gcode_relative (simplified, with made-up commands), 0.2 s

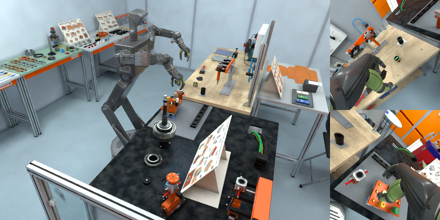R 425 -82 1036, -4 0 -100, 100 5 -4, 54, tips 15 13 124, 24 81 126, 6 82 126, -10 40 66, -22 40 59. L 316 397 1067, 0 0 -100, -99 17 0, 34, tips 15 -13 124, 15 -80 125, 6 -43 74, -10 -40 66, -21 -39 60. Base. Camera 940 -1587 1834, -31 78 -54, 92 39 3

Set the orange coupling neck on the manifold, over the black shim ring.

T1 G91 G1 X0.4 Y20.8 Z0.3 A-0.1 B-0.3 C16.9 S54.3
T2 G91 G1 X0.0 Y0.0 Z0.0 A0.0 B0.0 C0.0 S33.8
